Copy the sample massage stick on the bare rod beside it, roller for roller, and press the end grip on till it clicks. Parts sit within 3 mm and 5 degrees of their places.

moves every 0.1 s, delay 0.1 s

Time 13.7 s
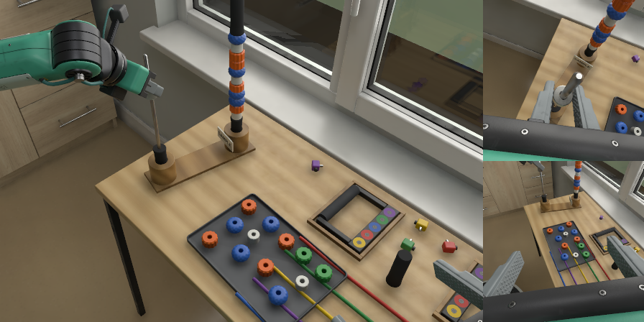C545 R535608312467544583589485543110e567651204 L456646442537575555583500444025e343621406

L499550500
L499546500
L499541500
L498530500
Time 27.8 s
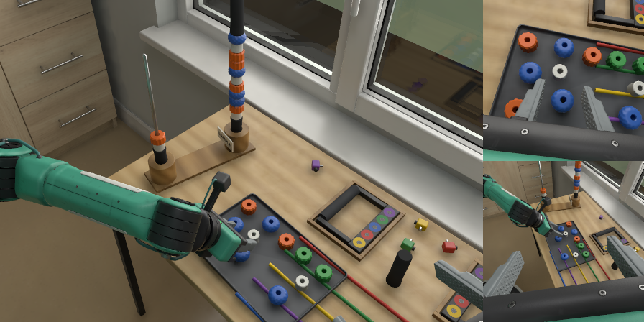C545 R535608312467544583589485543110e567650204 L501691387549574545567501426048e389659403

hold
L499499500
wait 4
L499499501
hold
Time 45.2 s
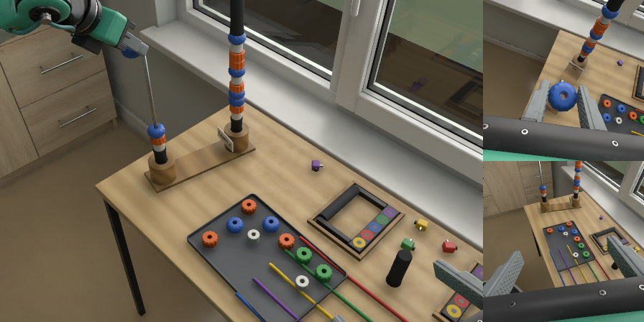C545 R535608312467544583589485543110e567651204 L452616437537575555583500444036e349617409

L504502508
L501503502
L500506500
L499508499
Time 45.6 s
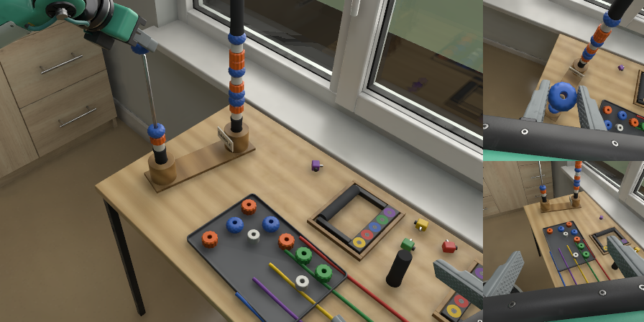C545 R535608312467544583589485543110e567651204 L455617442537575555583500444036e351618410

L499510499
L499519499e494503497
L500530499e492506496
L500540499e490510494
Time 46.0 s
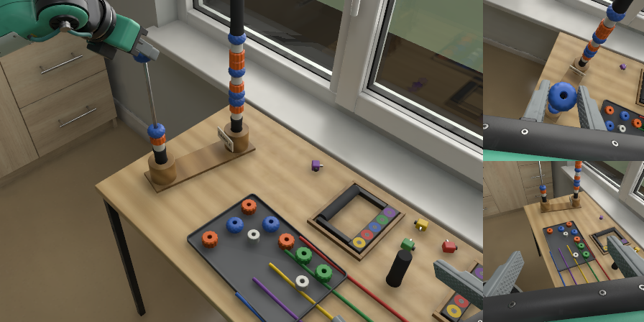C545 R535608312467544583589485543110e567651204 L455623442537574555583500444036e349619409

L500547499
L500550499501500500500
L500550499
L500545500
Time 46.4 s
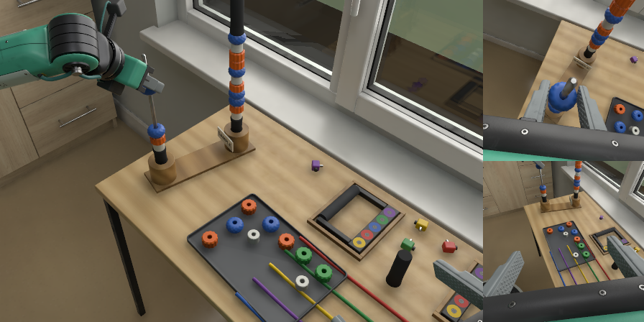C545 R534608312467544583589485543110e567651204 L455643442537574556583500444036e344624406

L500539499
L500528499
L500517500500500500514
L500507500
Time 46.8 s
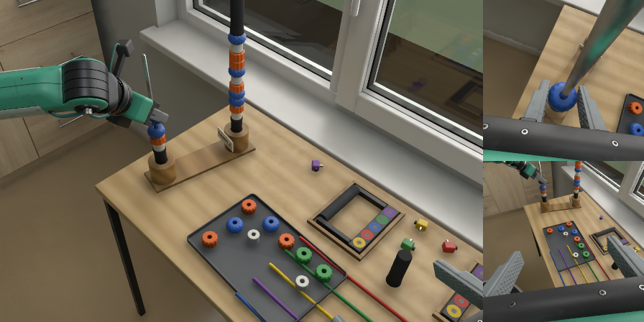C545 R535608312467544583589485543110e567651204 L456660442537574556583500444036e342629404

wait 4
L499499499
hold
L500499498
hold
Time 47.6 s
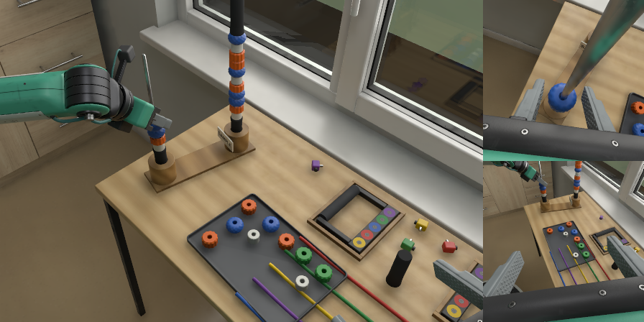C545 R535608312467544583589485543110e567651204 L456662442537574556583500444050e342630404

hold
hold
L495497494
L491494486
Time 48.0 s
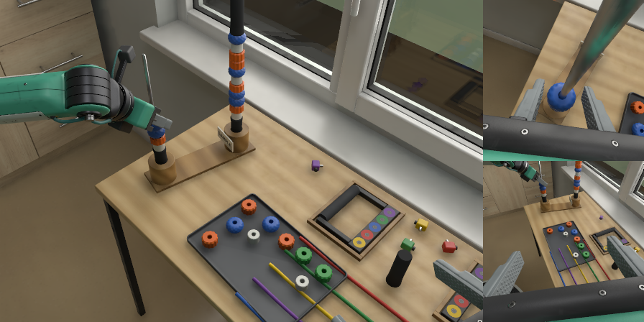C545 R535608312467544583589485543110e567651204 L456662441537574556583500444050e343630404

L485490476
L486489469500500500492
L504499469500501500500e505500503
L527511473500502500500
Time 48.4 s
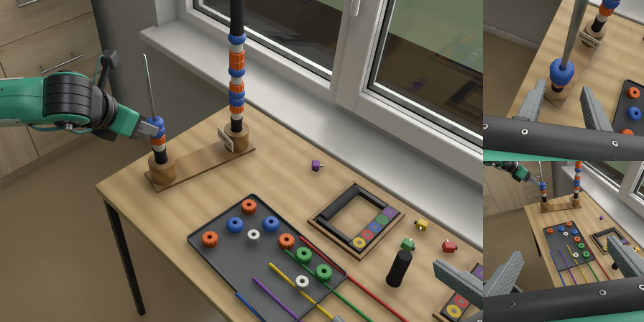C545 R534608312467544583589484543110e567651204 L451659430537574556583500444042e337627401

L540519481500502500500
L543522488500502500500
L544523490500503500500
L545523491
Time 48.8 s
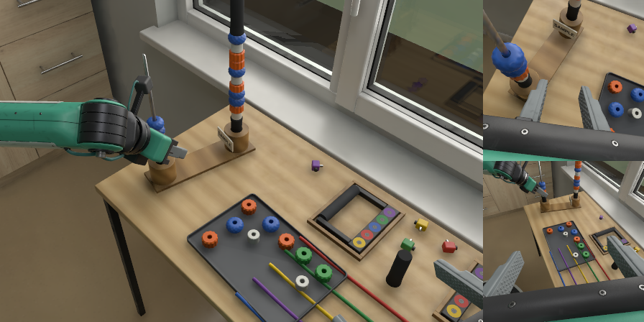C545 R535608313467544583589485543110e567651205 L468667423539574554581500441042e352636406

L545522491500502500500
L544523491500502500500
L543524492500502499500
L542525492500503499500e539516497
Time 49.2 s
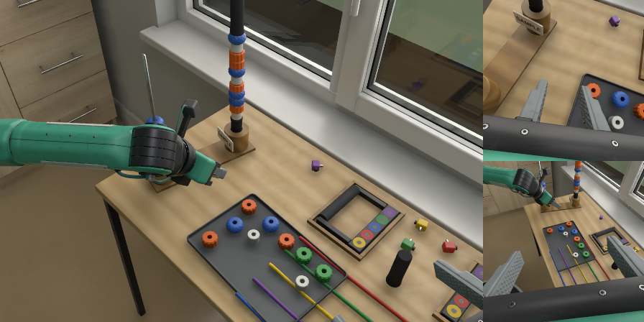C545 R535608312467544583589485543110e567650204 L488677420541574553579500439042e372647408

L537526493
L531525494500502499500
L520522496
L509516498
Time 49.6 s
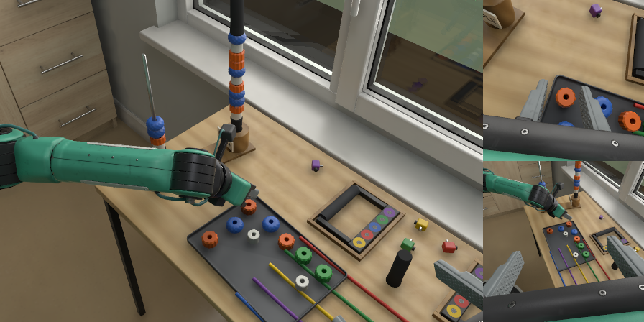C545 R535608312467544583589485543110e567650204 L503689417543574551577500436042e387654406

L502508499
L500502500
hold
hold
L499507499
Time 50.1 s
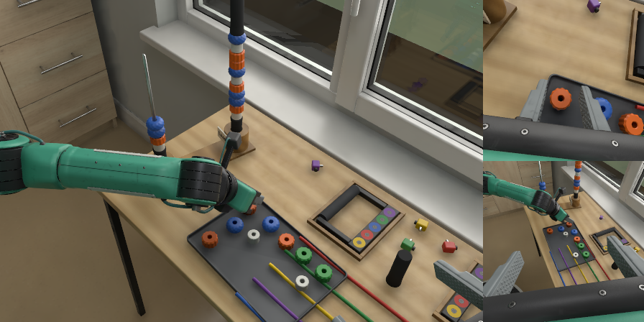C545 R535608312467544583589485543110e567651204 L505692417543574552577499436042e389656405

L500514499
L500517500501500501500
L500515500
L499508500
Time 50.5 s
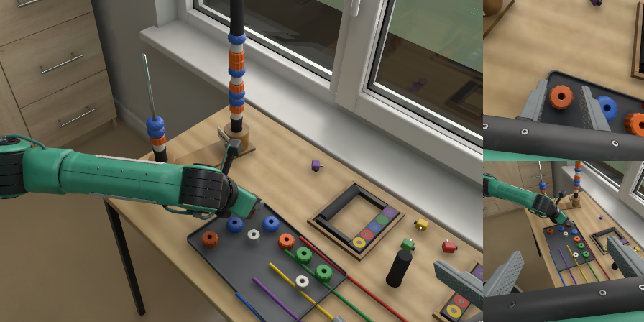C545 R535608312467544583589485543110e567651204 L505697417543574552577500436042e389658403

hold
hold
L499499500500500499460
L499500500500500500460
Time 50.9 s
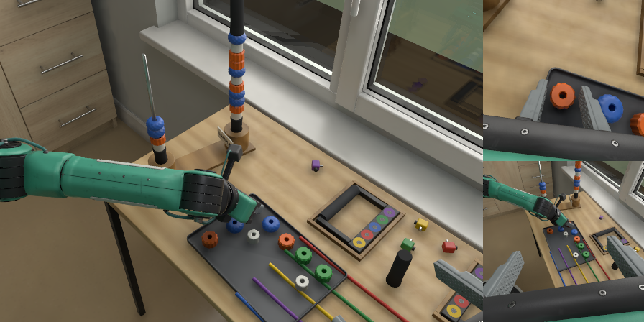C545 R535608312467544583589485543110e567651204 L505700417543574552577501436042e389659403

L499500499500500500466
hold
hold
hold
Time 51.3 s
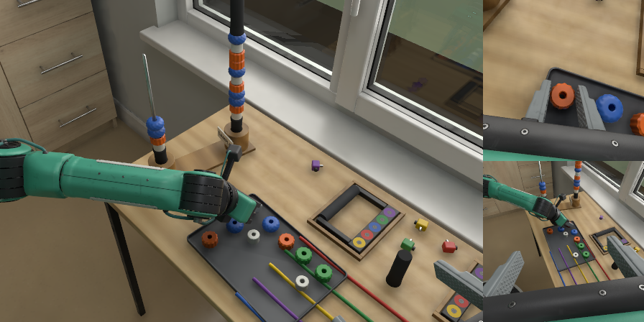C545 R535608312467544583589485543110e567651204 L505700417543574552577500436033e389659403

L499492500
L499483500
L495469501e498486508
L489460501e493481510
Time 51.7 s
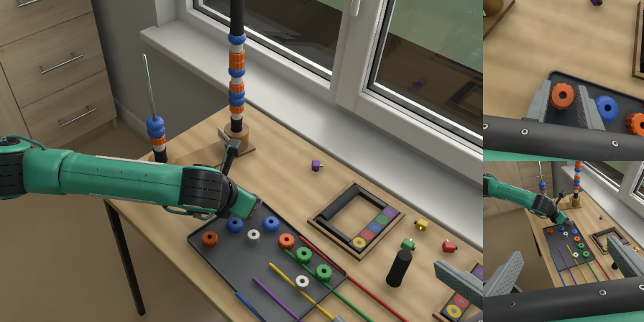C545 R535608312467544583589485543110e567651204 L505695416543574552577500436033e389658403

L481456502500499500500e487480510
L475455504e483480510
L472455505499498500500e480479509
L471456505
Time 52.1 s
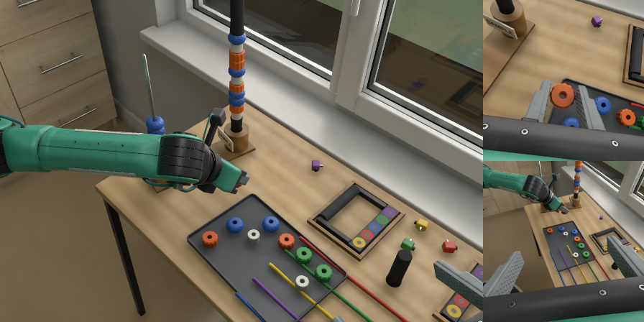C545 R535608312467544583589485543110e567651204 L496676418542574553578500437033e383650408

L470456504500498500500
L470456504
L470457504500498500500
L469457505
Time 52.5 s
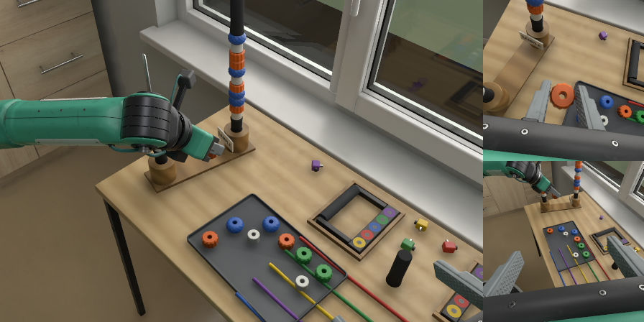C545 R535608312467544583589485543110e567651204 L484657420541574553579500439033e374641410

L469457505500498500500
L470457504500498500500
L470457504
L470457505500498500500e479476500
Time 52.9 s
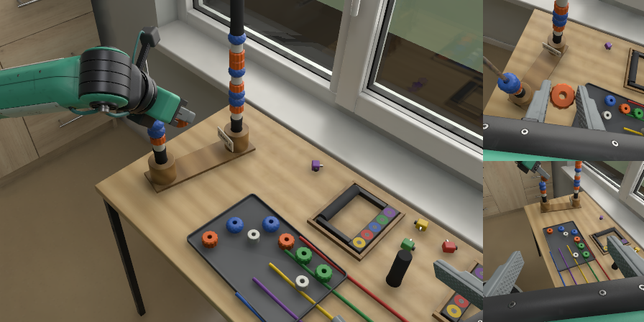C545 R535608312467544583589485543110e567651204 L470639422540574554581500441033e364631411

L469457507
L469459510500498500500
L470463514
L474469517
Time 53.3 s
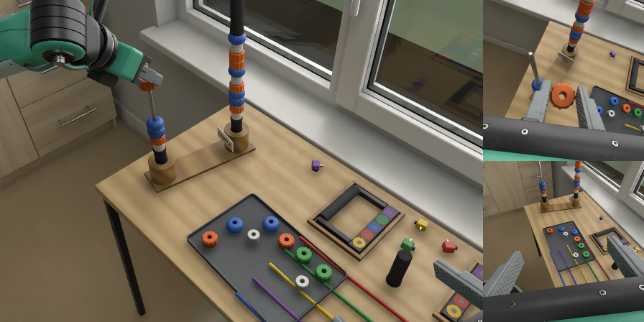C545 R535608312467544583589485543110e567651204 L457621426538574555582500443033e354621410

L481480517500499500500
L488490515
L495496508
L498498502
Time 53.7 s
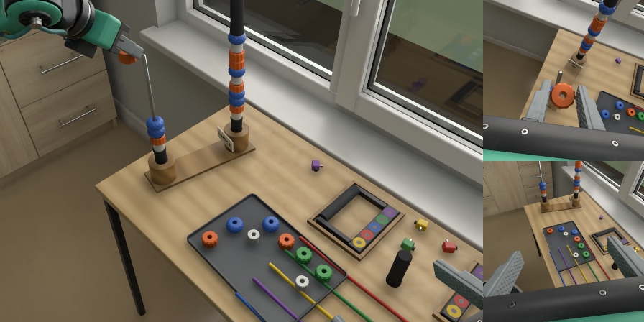C545 R535608312467544583589485543110e567651204 L450614433538574556583500444033e348617408

hold
hold
L503500506
L507500513
L510501517
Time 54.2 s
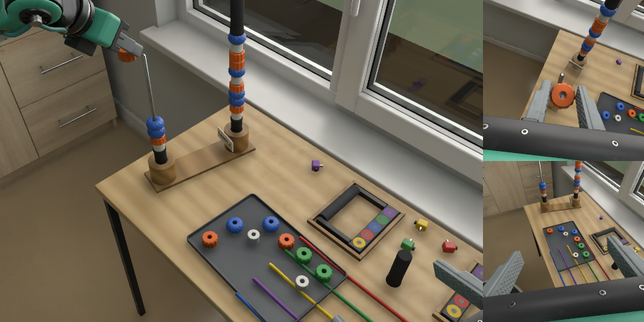C545 R534608312467544583589484543110e567650204 L450614434538574556583500444033e348617408

L511502517
L507503512
L502504505
L500505501
